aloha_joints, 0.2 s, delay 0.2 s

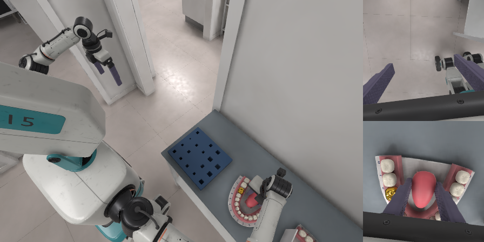R joints 68 85 -72 90 -92 87 16, 396 -539 900, -1 1 -100, -18 -98 0, 49. L joints 124 61 -93 101 112 -113 43, 401 330 1145, 0 0 -100, 0 -100 0, 128. Torso joints 365. Base. Camera 131 -388 1786, 37 35 -86, 62 -78 -5
[2.156, 1.073, -1.617, 1.757, 1.951, -1.971, 0.755, 1.00, 1.194, 1.478, -1.256, 1.575, -1.599, 1.515, 0.275, 0.38, 0.365, 0.000, 0.000, 0.000]

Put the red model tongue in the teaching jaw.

[2.156, 1.073, -1.617, 1.757, 1.951, -1.971, 0.756, 1.00, 1.190, 1.476, -1.259, 1.574, -1.601, 1.508, 0.276, 0.47, 0.365, 0.000, 0.000, 0.000]
